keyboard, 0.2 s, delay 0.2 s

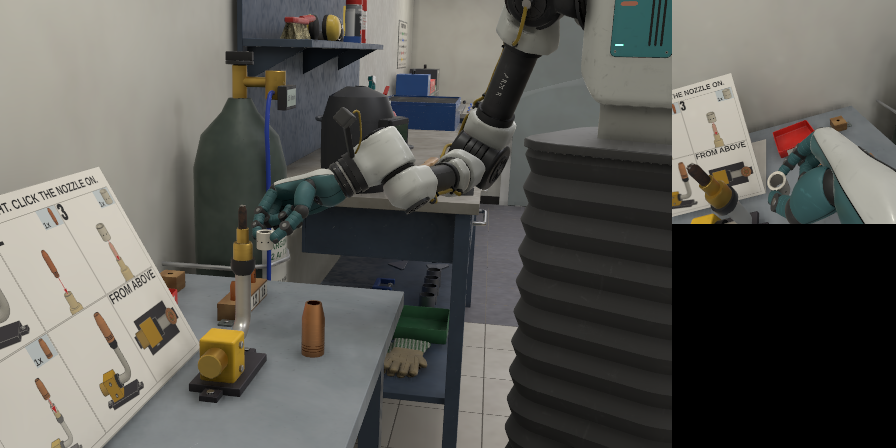R -97 271 1095, -45 64 -63, -81 1 58, 10, tips 15 29 124, 15 63 125, 7 45 63, -10 43 56, -22 42 51. Base. Camera 1256, 0 23 97, 100 -2 0

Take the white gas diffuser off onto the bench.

> d10 f42 w9 e2 x10
